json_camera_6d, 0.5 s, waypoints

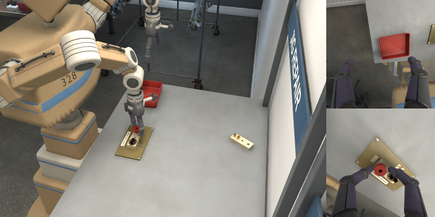R -100 77 1217, -1 77 64, 44 57 -69, 35, tips 0 -26 146, 0 25 146. L -42 -244 1363, 0 77 64, -31 60 -73, 126, tips 0 75 146, 0 -74 147. Base. Camera 1699, 0 -77 -64
{"right": {"position": [-0.100, 0.077, 1.217], "rotation": [0.898, -0.275, 0.344, 0.440, 0.573, -0.691], "gripper": 0.035, "thumb": [0.000, -0.026, 0.146], "index": [0.000, 0.025, 0.146]}, "left": {"position": [-0.042, -0.244, 1.363], "rotation": [0.951, 0.199, -0.236, -0.308, 0.605, -0.734], "gripper": 0.126, "thumb": [0.000, 0.075, 0.146], "index": [0.000, -0.074, 0.147]}, "base": [0.000, 0.000, 0.000]}

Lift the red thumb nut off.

{"right": {"position": [-0.100, 0.077, 1.217], "rotation": [0.796, 0.393, -0.461, -0.605, 0.500, -0.619], "gripper": 0.036, "thumb": [0.000, -0.027, 0.146], "index": [0.000, 0.025, 0.146]}, "left": {"position": [-0.042, -0.244, 1.363], "rotation": [0.951, 0.198, -0.236, -0.308, 0.605, -0.734], "gripper": 0.126, "thumb": [0.000, 0.075, 0.146], "index": [0.000, -0.074, 0.147]}, "base": [0.000, 0.000, 0.000]}
